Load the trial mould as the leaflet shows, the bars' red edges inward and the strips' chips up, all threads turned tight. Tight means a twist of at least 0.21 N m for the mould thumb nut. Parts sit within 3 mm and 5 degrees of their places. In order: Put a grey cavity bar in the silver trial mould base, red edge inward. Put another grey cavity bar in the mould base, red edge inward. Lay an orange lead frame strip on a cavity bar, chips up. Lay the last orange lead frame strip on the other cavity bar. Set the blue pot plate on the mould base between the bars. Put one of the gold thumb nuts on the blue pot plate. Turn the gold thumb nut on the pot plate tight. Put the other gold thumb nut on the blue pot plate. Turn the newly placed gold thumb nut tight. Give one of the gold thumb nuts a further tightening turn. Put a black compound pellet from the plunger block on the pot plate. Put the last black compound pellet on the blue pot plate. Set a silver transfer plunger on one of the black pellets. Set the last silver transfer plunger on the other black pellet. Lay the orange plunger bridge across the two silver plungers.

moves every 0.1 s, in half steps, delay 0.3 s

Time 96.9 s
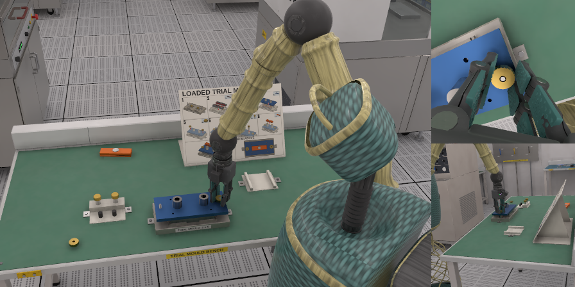C534 R508762555500600500582500443027e554597526

R497496499500620500500e447508432
R497496499500618500500
R497496499502580499500
R497496499502532499500
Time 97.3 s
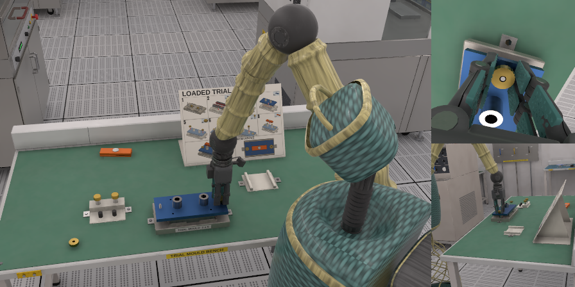C534 R508762555500600500507500400027e543597512

hold
hold
R497496499500498500510
R497496499500498500507
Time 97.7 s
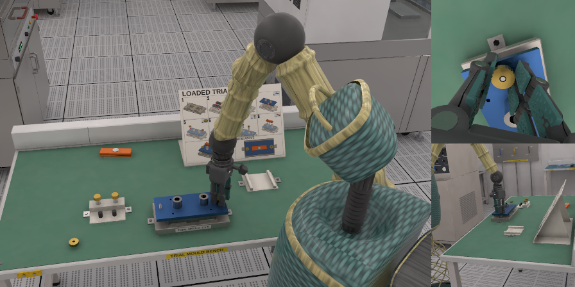C534 R508762555500600500460500408027e535599503

hold
hold
R500500500500482500500e514496517
R500500500500440500500
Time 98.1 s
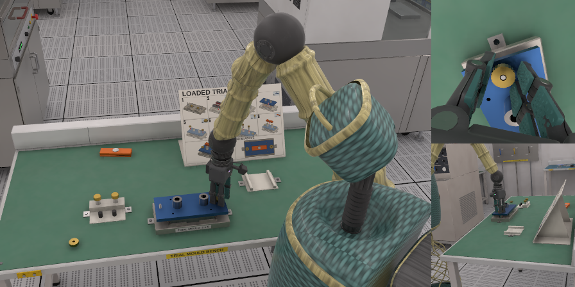C534 R507761555500600500460500408034e535599502

R500500500500404500500
R502500499500390500500
R502500499500388500500e552492564
R500500500500390500500
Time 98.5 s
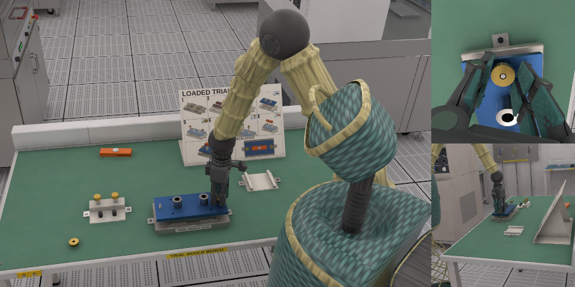C534 R507761555500600500488500401034e538598506

R500500500500390500500
R499500498500390500500
R499498498500390500500e552506564
R502498499500390500500
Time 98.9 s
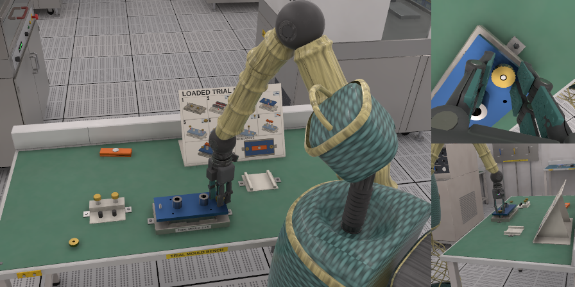C534 R508761555500600500566500425034e548597518

R501500502500390500500
R500500500500390500500
R499500498500390500500e557522570
R501500497500390500500
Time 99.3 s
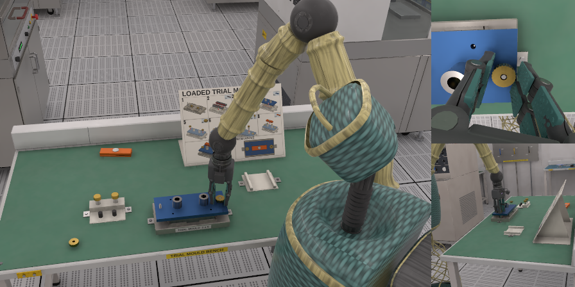C534 R508761555500600500600500498034e559598531

R503500501499390498500
R500500500499390498500
R499500498498390501500e562544574
R501500497498390501500
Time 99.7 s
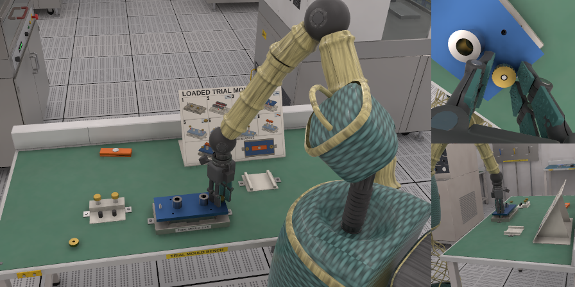C534 R508761555500600500569500572034e571602545

R502500499500390500500e556550569
R500500500500390500500
R500500500498390501500
R500500500498388501500e543550550
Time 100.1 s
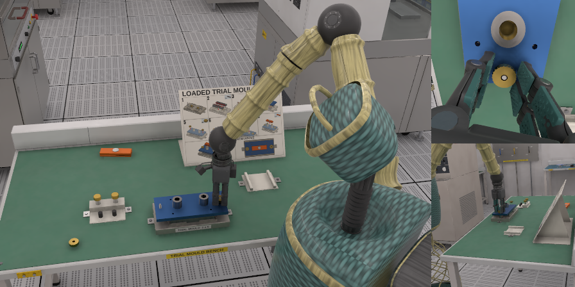C534 R508761555500600500494500600034e583611560

R499500498501388502500
R499500498501388502500e532548541
R499500498500406500500
R502500499500450500500
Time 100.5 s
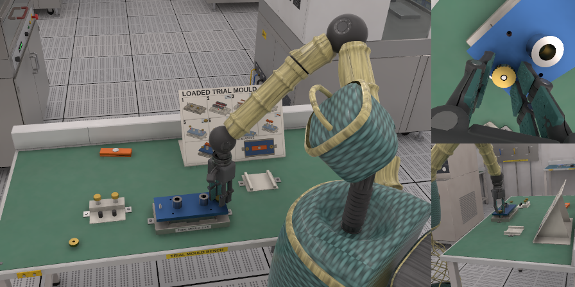C534 R508761555500600500429500571034e594622572

R500500500500486500500
hold
hold
R500500500500500500466
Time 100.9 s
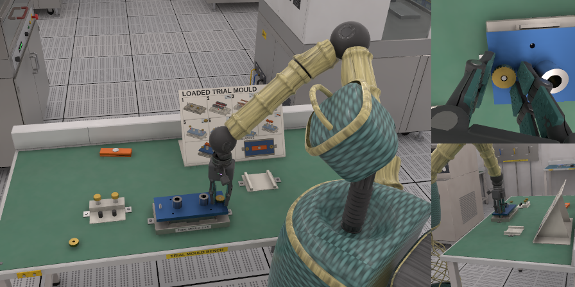C534 R508761555500600500401500514034e598629578

hold
hold
hold
R501498497500518500500
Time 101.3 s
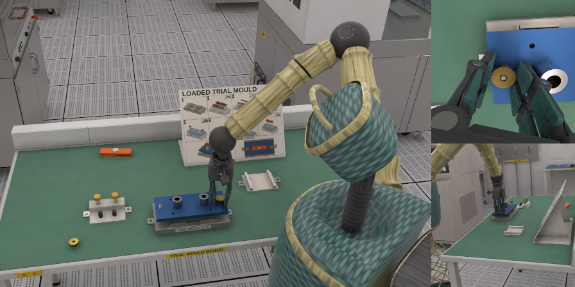C534 R507761555500600500401500514027e598629578

R501498497500560500500e487480485
R501498497500596500500
R501498497500610500500e469456461
R501498497499612498500
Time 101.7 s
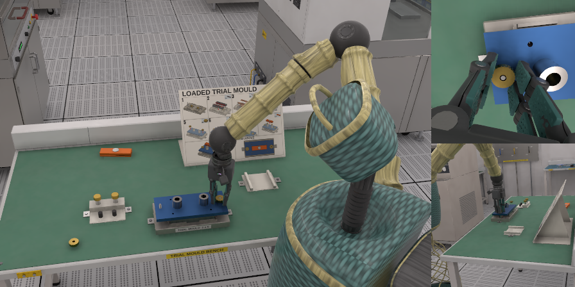C534 R507761555500600500403500524027e598628578

R501498497499612498500e459450450
R501498497501614497500e453448445
R501498497501612497500
R501498497501612497500
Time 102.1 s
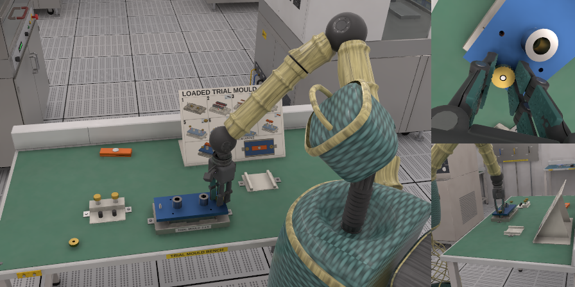C534 R507761555499600500450500586027e592620571

R501498497499614498500e444454431
R501498497499614498500
R501498497501612497500e442464428
R499498498501612497500
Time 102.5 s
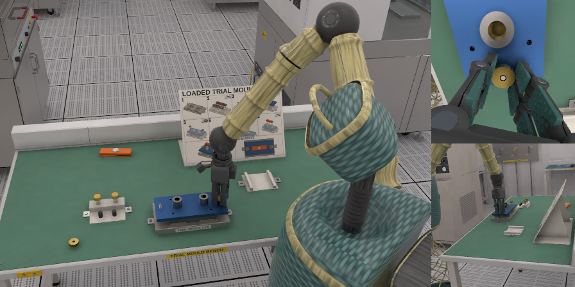C534 R507761555500600500530500595027e581609558

R499498498502612499500
R499498498502612499500e442476428
R499498498502612499500
R499498498502612499500
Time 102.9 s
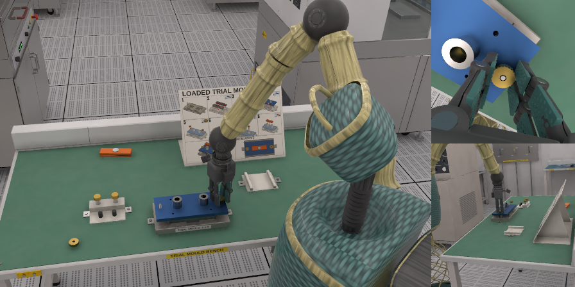C534 R508761555500600499591500542027e570602544

R499498498502610499500
R499498498502610499500e451494441
R499498498500610500500
R499498498500612500500
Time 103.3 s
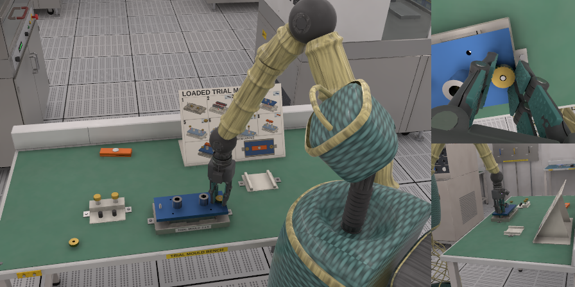C534 R508761555500600500592500461027e558598529

R499498498499612498500
R497498499499610498500
R497498499500610500500e449508435
R497498499502592499500
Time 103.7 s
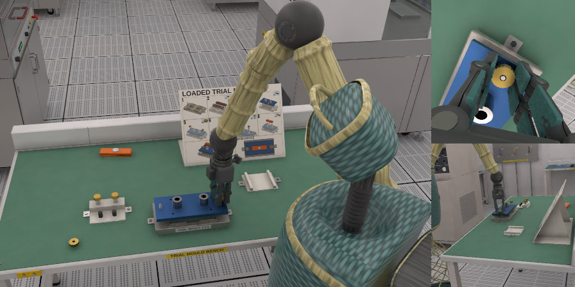C534 R508761555500600500533500406027e548597517

R497498499502550499500
hold
R497498499500502500500
hold
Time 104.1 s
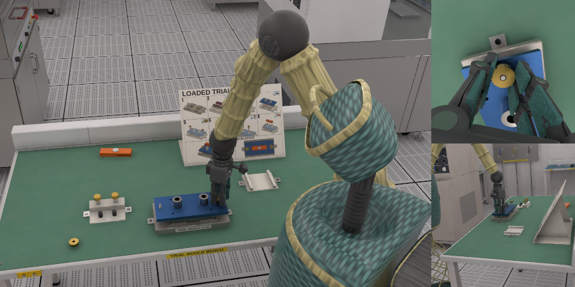C534 R508761555500600500463500407027e537599505

hold
R497498499500496500510
R497498499500496500507
hold
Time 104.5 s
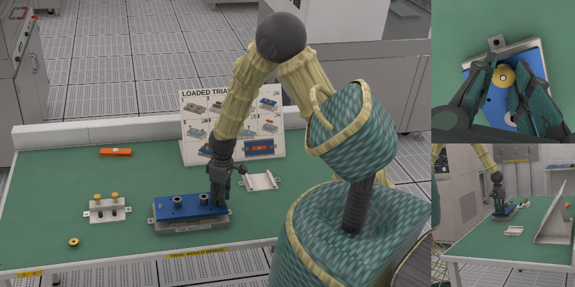C534 R508761555500600500459500409026e535599503

hold
R502494499
R502484499e514490495
R502474499
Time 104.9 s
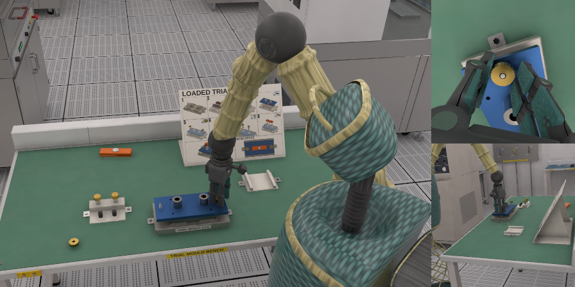C534 R507761555500600500461500408034e535599503

R500470500
R496462498500496500500
R487452495500482500500
R471444488500464500500
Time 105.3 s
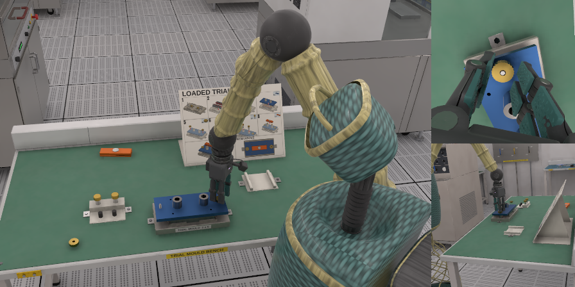C534 R508757555500600500461500408034e538597502

R439452478500446500500
R412468470500432500500
R398488463500424500500e494506516
R398504463500418500500
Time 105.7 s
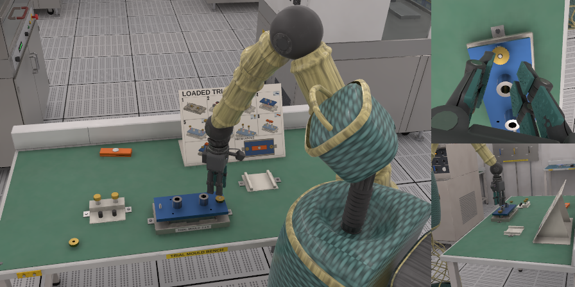C534 R503747553500600500479500402034e542593495

R399514464498412501500
R401516463498410501500
R403518464498410501500
R407518466499410503500e476534557
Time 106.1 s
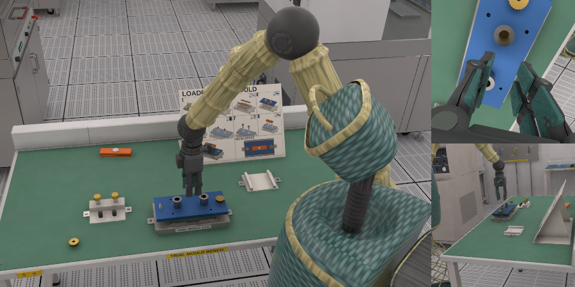C534 R482745546501600501536500407034e541594497

R410516467499408503500e476536562
R411516468499408503500e473540557
R410516467499410503500e468546553
R410516467498410501500e466552554
